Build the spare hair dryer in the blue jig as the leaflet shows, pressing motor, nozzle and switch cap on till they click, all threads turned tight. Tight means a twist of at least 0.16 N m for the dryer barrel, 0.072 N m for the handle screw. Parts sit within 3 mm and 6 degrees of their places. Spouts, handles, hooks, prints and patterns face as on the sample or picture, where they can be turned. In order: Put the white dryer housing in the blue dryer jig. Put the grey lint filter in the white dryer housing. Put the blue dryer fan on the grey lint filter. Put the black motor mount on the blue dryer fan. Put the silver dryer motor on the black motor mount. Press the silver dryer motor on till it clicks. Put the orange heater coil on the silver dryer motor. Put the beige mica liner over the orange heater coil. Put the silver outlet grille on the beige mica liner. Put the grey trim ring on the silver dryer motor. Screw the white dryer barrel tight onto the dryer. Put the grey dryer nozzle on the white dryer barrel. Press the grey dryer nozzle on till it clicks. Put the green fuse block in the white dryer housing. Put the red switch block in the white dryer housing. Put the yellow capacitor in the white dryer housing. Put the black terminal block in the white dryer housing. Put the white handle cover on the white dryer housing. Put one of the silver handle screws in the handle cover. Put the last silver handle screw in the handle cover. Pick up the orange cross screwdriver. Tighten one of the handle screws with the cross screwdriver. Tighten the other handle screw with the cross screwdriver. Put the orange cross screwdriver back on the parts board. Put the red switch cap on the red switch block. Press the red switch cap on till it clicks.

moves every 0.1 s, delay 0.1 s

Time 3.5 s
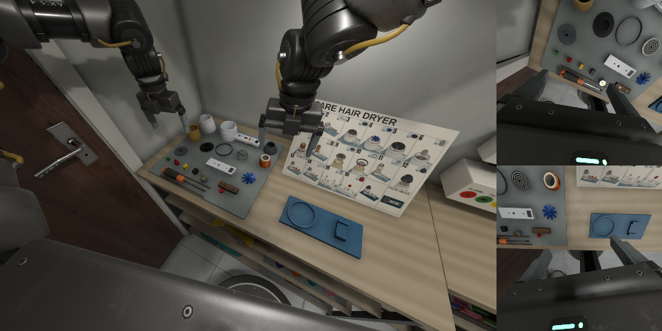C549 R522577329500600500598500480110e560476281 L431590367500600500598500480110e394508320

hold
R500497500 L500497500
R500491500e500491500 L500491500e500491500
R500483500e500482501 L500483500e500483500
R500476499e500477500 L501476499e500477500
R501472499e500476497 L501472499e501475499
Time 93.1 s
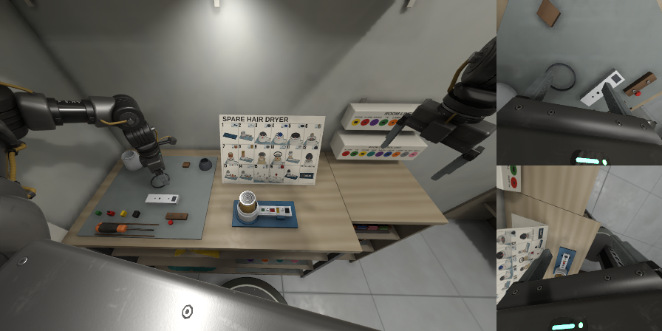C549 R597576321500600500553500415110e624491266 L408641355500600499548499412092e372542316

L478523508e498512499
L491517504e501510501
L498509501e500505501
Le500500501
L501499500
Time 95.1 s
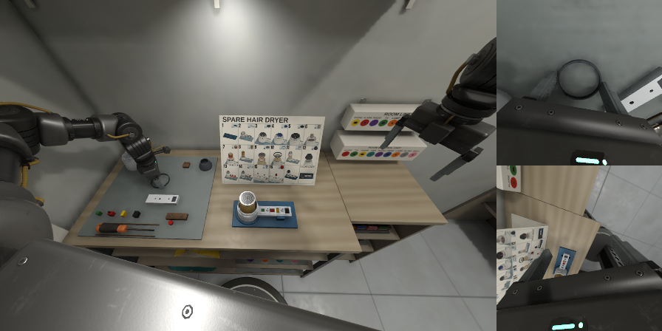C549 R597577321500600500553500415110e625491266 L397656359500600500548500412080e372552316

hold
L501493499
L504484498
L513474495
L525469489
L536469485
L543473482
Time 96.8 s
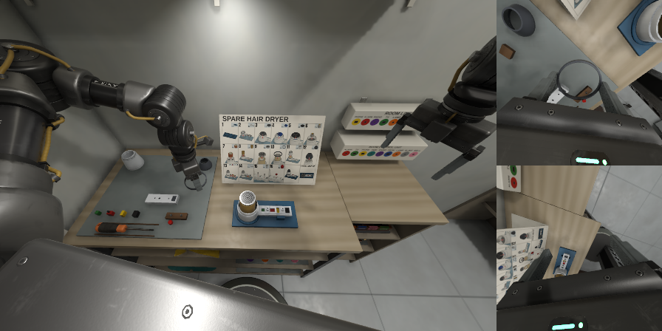C549 R597576321500600500553500415110e624491265 L452624338500600501548501412080e398530331

L549483481
L549485481
L550489482
L551494482e554493505
L549504483e553500504
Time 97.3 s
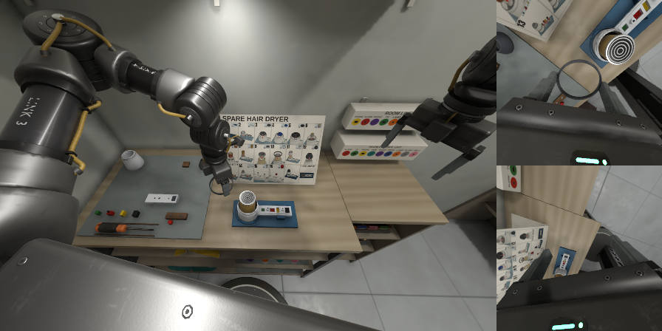C549 R597576321500600500553500415110e624491265 L478616328500600500548501412080e424523337

L544513485e549509503
L530522490e535517503
L516526494
L505530498
L500532500
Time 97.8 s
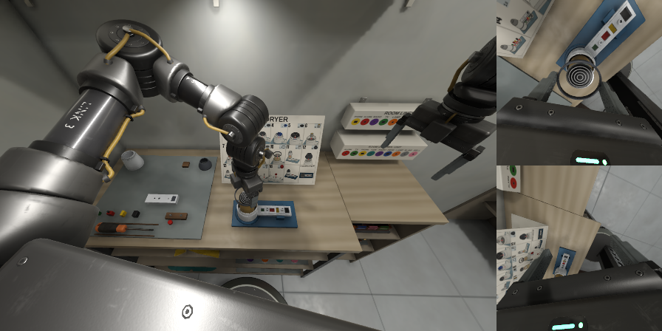C549 R597576321500600500553500415110e624491265 L497624322499600500548500412080e445528339

L499528500
L500521500
L500511500
hold
hold
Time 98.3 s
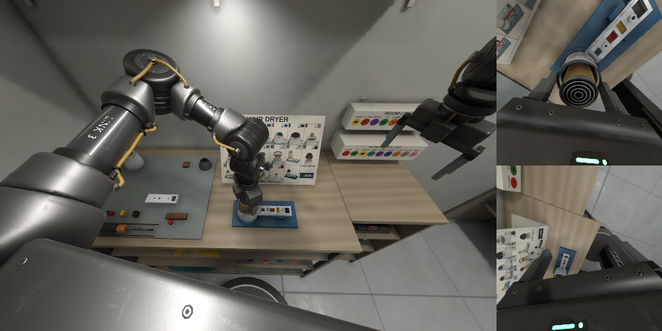C549 R597576321500600500553500415110e624491265 L498636322500600500548500412080e447539341

hold
L500500500
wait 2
L500501500
L500503500
L500504500
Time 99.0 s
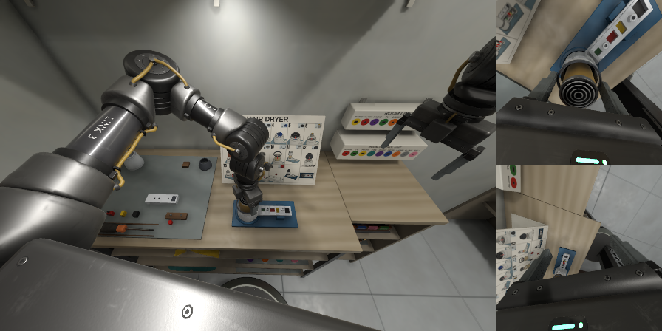C549 R597576321500600500553500415110e624491265 L498637322500600500548500412080e447539341

L500505500
L500506500
L500506500
L500506500
L500506500
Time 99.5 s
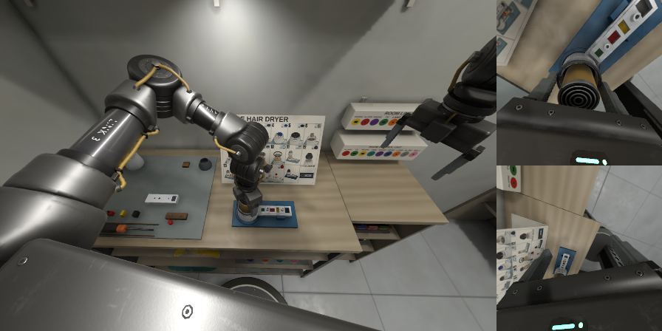C549 R597576321500600500553500415110e624491265 L498639322500600500548500412080e448541341

L499506500
L499506500
L499505500
hold
L500500500
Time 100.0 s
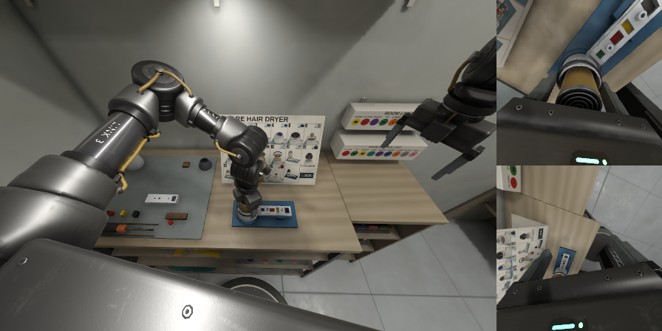C549 R597576321500600500553500415110e624491265 L498642322500600500548500412080e448544341

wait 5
L500500500500500500510
L500500499500500500507
hold
hold
L500498500
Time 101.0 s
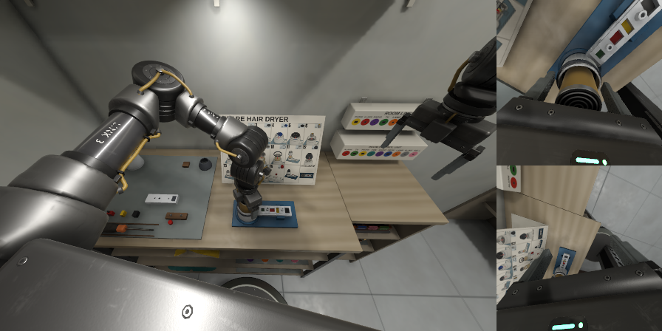C549 R597576321500600500553500415110e624491265 L498642322500600500548500412087e448544341

L500492500
L500484500
L500475500
L499469500
L499467500
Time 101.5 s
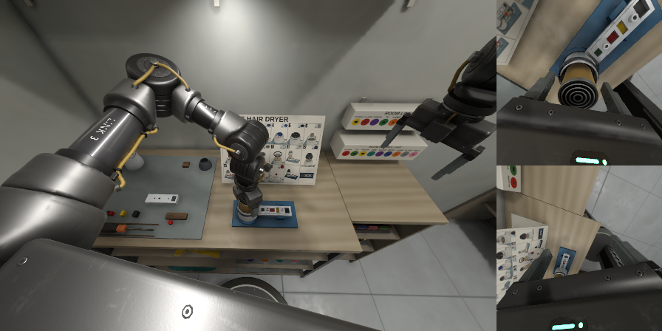C549 R597576321500600500553500415110e624491265 L498636322500600500548500412087e447539341

L498467501
L491468504
L482472509e475475496
L468478515e461479496
L456482520500500500480
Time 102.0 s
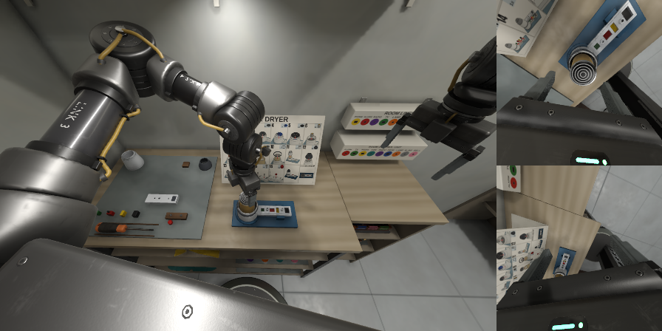C549 R597576321500600500553500415110e624491265 L494619323500600500548500412087e440526339

L450489521
L449494522
L449498523e447500489
L450500523e453493485
L450502523e456493483
